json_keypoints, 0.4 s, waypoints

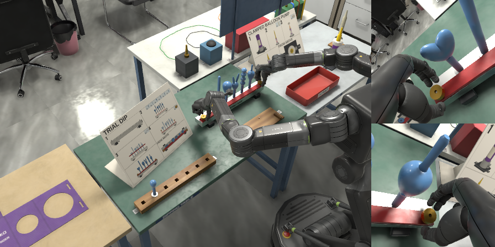R 645 33 82, 1 6 -100, 98 -22 0, 36, tips 15 21 125, 24 72 126, 6 72 126, -10 40 66, -21 39 59. L 572 437 84, -1 -1 -100, -100 -10 1, 36, tips 15 -21 124, 24 -72 125, 7 -72 125, -10 -40 66, -21 -39 60. Base. Camera -556 1127 1376, 62 -32 -71, -48 -87 -3
{"right": {"points": [643.8, 26.2, 202.0, 618.1, 39.5, 82.2, 672.9, 27.2, 82.2], "thumb": [14.5, 21.2, 124.8], "index": [24.0, 72.4, 125.6], "middle": [6.2, 72.3, 125.5], "ring": [-9.5, 39.8, 66.2], "little": [-21.3, 39.3, 59.2]}, "left": {"points": [573.0, 438.1, 204.0, 544.4, 434.1, 84.3, 599.9, 439.5, 83.8], "thumb": [15.0, -21.5, 124.3], "index": [23.6, -72.2, 125.3], "middle": [6.7, -72.2, 124.9], "ring": [-9.7, -40.1, 65.6], "little": [-21.5, -38.9, 59.6]}, "base": [0.0, 0.0, 0.000]}

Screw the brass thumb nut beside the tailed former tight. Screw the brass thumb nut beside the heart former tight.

{"right": {"points": [605.3, 19.9, 245.1, 587.5, 33.3, 123.8, 642.7, 23.1, 127.6], "thumb": [14.7, 21.2, 124.9], "index": [23.9, 72.7, 125.5], "middle": [6.3, 72.9, 125.6], "ring": [-9.6, 39.8, 66.3], "little": [-21.3, 39.6, 59.1]}, "left": {"points": [533.8, 417.9, 247.4, 514.5, 415.4, 125.7, 569.7, 421.8, 129.6], "thumb": [15.6, -21.4, 124.3], "index": [23.5, -72.5, 125.3], "middle": [6.7, -72.1, 124.9], "ring": [-9.8, -40.0, 65.4], "little": [-21.3, -38.9, 59.7]}, "base": [-0.1, -0.1, 0.000]}
